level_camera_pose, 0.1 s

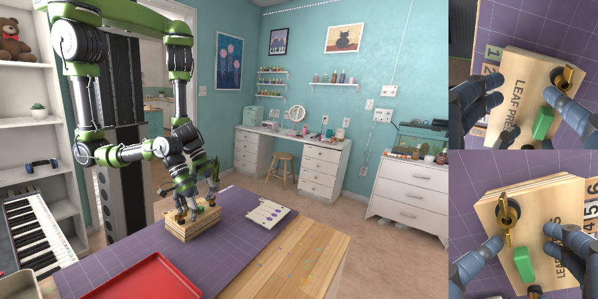R -107 427 633, 10 99 10, -65 -2 76, 42, tips 0 -30 146, 12 29 146, -12 29 146. L -72 409 727, 0 100 0, 85 0 -52, 42, tips 0 31 146, 12 -29 146, -12 -29 146. Base. Camera 1370, 1 30 96, 100 -4 0
R473607408510599510435498576042t500500500i500500500m500500500 L482602432500600500585500448042t500500500i500500500m500500500 B500500500

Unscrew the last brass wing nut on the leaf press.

R473609409510599511435498576046t500499501i500505503 L486602428500600500585500448043
